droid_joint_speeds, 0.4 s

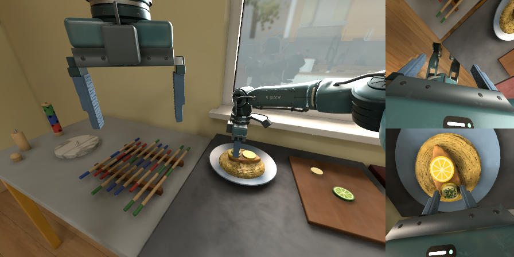R joints -63 147 49 69 -59 77 -38, 569 -285 64, -1 0 -100, -88 47 1, 49. L joints 145 14 -103 85 -38 97 -112, 352 16 318, 0 0 -100, 0 -100 0, 110. Torso joints 251. Base. Camera 119 -19 409, 87 -18 -45, -21 -98 0

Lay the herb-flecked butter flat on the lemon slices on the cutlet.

[0.14, 0.01, 0.01, -0.02, 0.06, 0.14, -0.02, 0.56, 0.00, 0.00, 0.00, 0.00, 0.00, 0.00, 0.00, 0.00, 0.000, 0.000, 0.000, 0.000]
